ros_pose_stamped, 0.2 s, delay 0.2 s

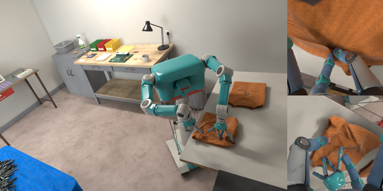R 535 -122 958, -17 26 -95, -44 84 31, 37, tips 0 -25 124, 96 0 108, 0 25 123, -93 0 111. L 603 52 844, 18 -20 -96, -46 85 -26, 0, tips 0 5 125, 96 0 109, 0 -6 127, -96 0 109. Base. Camera 1563 -469 2000, -84 7 -54, 23 94 -23
right_pose: {position: {x: 0.5353, y: -0.1217, z: 0.9579}, orientation: {x: 0.235, y: -0.959, z: -0.149, w: 0.052}}
right_gripper: {position: 0.0372}
right_thumb: {thumb_x: 0.0000, thumb_y: -0.0252, thumb_z: 0.1236}
right_index: {index_x: 0.0960, index_y: 0.0000, index_z: 0.1085}
right_middle: {middle_x: 0.0000, middle_y: 0.0254, middle_z: 0.1231}
right_ring: {ring_x: -0.0930, ring_y: 0.0000, ring_z: 0.1114}
left_pose: {position: {x: 0.6033, y: 0.0515, z: 0.8438}, orientation: {x: -0.246, y: 0.960, z: -0.119, w: 0.061}}
left_gripper: {position: 0.0000}
left_thumb: {thumb_x: 0.0000, thumb_y: 0.0045, thumb_z: 0.1247}
left_index: {index_x: 0.0956, index_y: 0.0000, index_z: 0.1092}
left_middle: {middle_x: 0.0000, middle_y: -0.0056, middle_z: 0.1274}
left_ring: {ring_x: -0.0956, ring_y: 0.0000, ring_z: 0.1091}
base: {forward: 0.0000, left: 0.0000, turn_left: 0.000}

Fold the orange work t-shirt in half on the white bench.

right_pose: {position: {x: 0.5358, y: -0.1217, z: 0.9581}, orientation: {x: 0.235, y: -0.959, z: -0.149, w: 0.052}}
right_gripper: {position: 0.0374}
right_thumb: {thumb_x: 0.0000, thumb_y: -0.0259, thumb_z: 0.1235}
right_index: {index_x: 0.0957, index_y: 0.0000, index_z: 0.1087}
right_middle: {middle_x: 0.0000, middle_y: 0.0261, middle_z: 0.1232}
right_ring: {ring_x: -0.0964, ring_y: 0.0000, ring_z: 0.1081}
left_pose: {position: {x: 0.6057, y: 0.0536, z: 0.8464}, orientation: {x: -0.247, y: 0.959, z: -0.121, w: 0.062}}
left_thumb: {thumb_x: 0.0000, thumb_y: -0.0278, thumb_z: 0.0962}
left_index: {index_x: 0.0868, index_y: 0.0000, index_z: 0.1162}
left_middle: {middle_x: 0.0000, middle_y: 0.0430, middle_z: 0.0797}
left_ring: {ring_x: -0.0868, ring_y: 0.0000, ring_z: 0.1161}
